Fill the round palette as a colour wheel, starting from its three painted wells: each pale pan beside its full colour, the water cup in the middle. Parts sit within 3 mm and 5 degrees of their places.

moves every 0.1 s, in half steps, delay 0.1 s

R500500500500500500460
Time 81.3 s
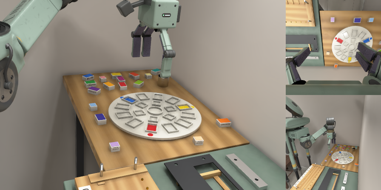C526 R509559412500600500462500592120e444527468

R496504511500498500460
R490512527500496500460
R481524551500494500460
R473532572500492500460e437530522
R469538583500490500460e413512514
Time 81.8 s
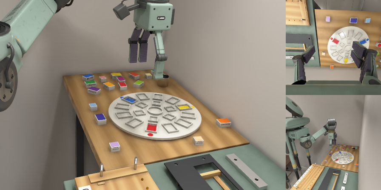C526 R506563420500600500458500591095e439531471

R465540588500490500460e411516511
R466538585500490500467e423522507
R468538588500490500500e420508497
R467540589501490502500e425510496
R465538588503490500500e437524499
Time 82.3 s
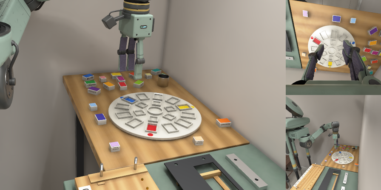C526 R497574444500600499450501586049e416536473

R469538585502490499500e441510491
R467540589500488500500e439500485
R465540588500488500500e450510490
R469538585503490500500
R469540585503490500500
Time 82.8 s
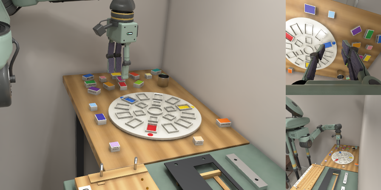C526 R487585468500600499441501581048e399540471

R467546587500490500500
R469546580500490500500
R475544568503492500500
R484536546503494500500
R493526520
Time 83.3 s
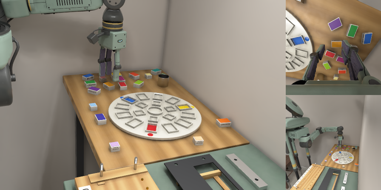C526 R479597490500600499434500576048e392548471

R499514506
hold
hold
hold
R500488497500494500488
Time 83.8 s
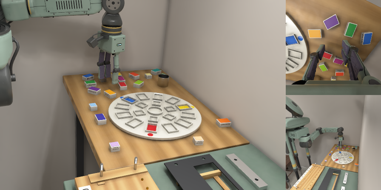C526 R479600491500600500434500575048e392550471

R501476494500486500500
R502476489500470500500
R503482483500454500500
R503488480500444500500
R503494480500442500500
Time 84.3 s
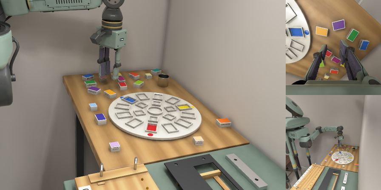C526 R479595488500600500416500554036e392546470

R505498479500440500500
R505500479499438498500
R503500478499438498500e498476491
R502500479500440500500
R503500478500440500500
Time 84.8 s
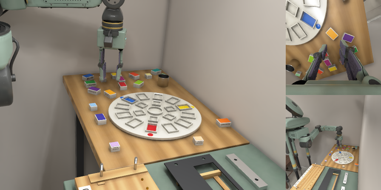C526 R480594482500600500400500500036e391541468

R505500479500440500500
R505504479500438500500
R505508479500440500500
R503516480499448498500
R502520486499460498500e500508503
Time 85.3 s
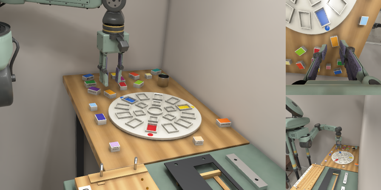C526 R481596477500600500415500447036e392535466

R501520492500474500500e500524510
R500516497e500528510
hold
R500500500500500500500
hold
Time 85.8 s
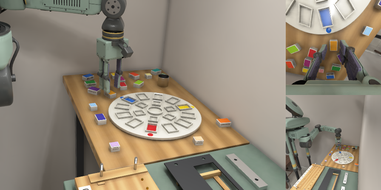C526 R481599475500600500425500434036e391539468

hold
R502512499
R500522497
R500522497
R499518498500500500484
R500510500
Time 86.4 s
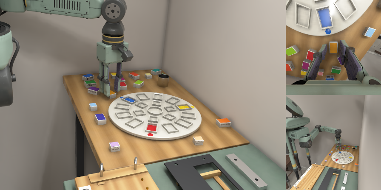C526 R482603475500600500425500434036e391540468

R501504502
hold
hold
hold
R500500500500500500494
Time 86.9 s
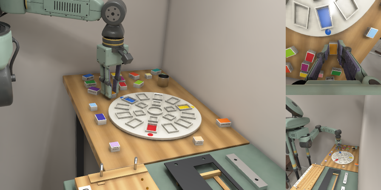C526 R482604475500600500425500434024e391541468

hold
hold
R500474500
R503448498500498500500
R517442490500492500500
